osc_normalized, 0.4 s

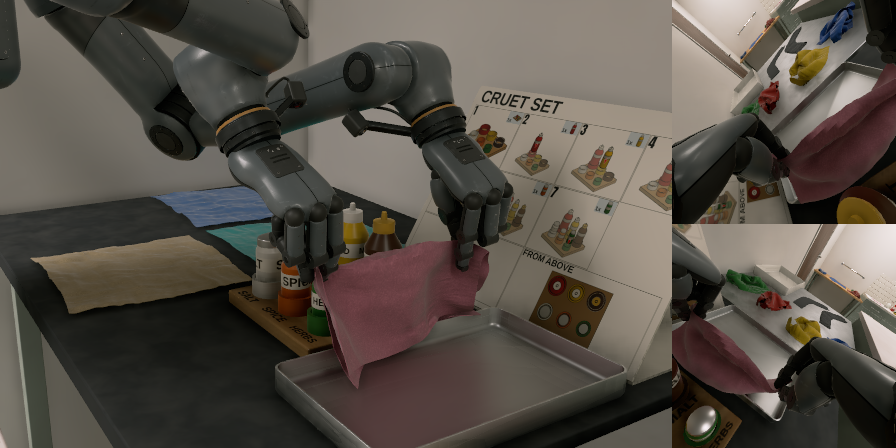R 502 71 125, 5 13 -99, 84 -54 -3, 0, tips 13 45 120, 24 52 123, 6 45 63, -14 43 56. L 635 213 111, 7 9 -99, -77 64 1, 0, tips 10 -43 123, 24 -48 124, 6 -45 63, -14 -43 56. Base. Camera 750 -622 390, -29 91 -28, 95 31 1

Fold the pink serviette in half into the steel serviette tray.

[0.097, -0.082, -0.084, 0.007, 0.003, 0.000, 0.99, 0.000, 0.000, 0.000, 0.000, 0.000, 0.000, 0.000, 0.000, 0.000, 0.000, 0.000, 0.000, 0.082, -0.071, -0.075, 0.007, 0.004, 0.000, 1.00, 0.000, 0.000, 0.000, 0.000, 0.000, 0.000, 0.000, 0.000, 0.000, 0.000, 0.000, 0.000, 0.000, 0.000, 0.000]
